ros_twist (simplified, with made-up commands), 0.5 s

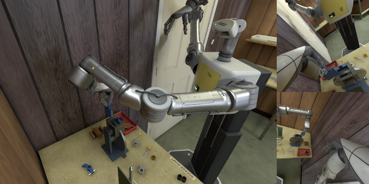R 256 -222 653, 0 0 -100, 100 0 0, 104, tips 9 -10 133, 25 112 135, 7 113 135, -11 113 131. L 673 43 333, -4 -5 -100, 75 66 -6, 0, tips 17 -43 134, 18 -57 135, 7 -49 68, -11 -46 60. Base. Camera 590 696 817, -10 -84 -53, -99 10 3

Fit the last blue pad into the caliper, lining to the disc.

right_twist: {linear: {x: 0.000, y: 0.003, z: 0.000}, angular: {x: 0.00, y: 0.00, z: 0.00}}
right_gripper: {position: 0.104}
right_thumb: {thumb_x: 0.000, thumb_y: 0.000, thumb_z: 0.000}
right_index: {index_x: 0.000, index_y: 0.000, index_z: 0.000}
right_middle: {middle_x: 0.000, middle_y: 0.000, middle_z: 0.000}
right_ring: {ring_x: 0.000, ring_y: 0.000, ring_z: 0.000}
left_twist: {linear: {x: -0.041, y: 0.063, z: -0.017}, angular: {x: -0.04, y: 0.05, z: -0.17}}
left_gripper: {position: 0.000}
left_thumb: {thumb_x: 0.000, thumb_y: 0.000, thumb_z: 0.000}
left_index: {index_x: 0.000, index_y: 0.000, index_z: 0.000}
left_middle: {middle_x: 0.000, middle_y: 0.000, middle_z: 0.000}
left_ring: {ring_x: 0.000, ring_y: 0.000, ring_z: 0.000}
cmd_vel: {linear: {x: 0.000, y: 0.000}, angular: {z: 0.000}}
